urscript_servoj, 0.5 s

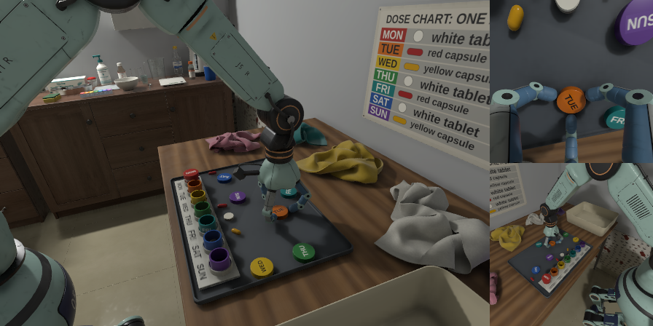R joints 12 36 93 4 40 -42, 500 -108 792, 0 1 -100, 89 46 0, 47, tips 0 -32 132, 27 16 132, -28 16 132. Torso joints 209. Camera 157 -511 1220, 47 74 -48, 83 -56 -6
servoj([0.2042, 0.6356, 1.6306, 0.0645, 0.7068, -0.7259])
rq_move(170)
set_thumb([0.000, -0.032, 0.132])
set_index([0.027, 0.016, 0.132])
set_middle([-0.028, 0.016, 0.132])
set_torso([0.209])

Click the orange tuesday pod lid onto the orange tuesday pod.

rq_move(194)
set_thumb([0.000, -0.023, 0.132])
set_index([0.021, 0.012, 0.132])
set_middle([-0.021, 0.012, 0.132])
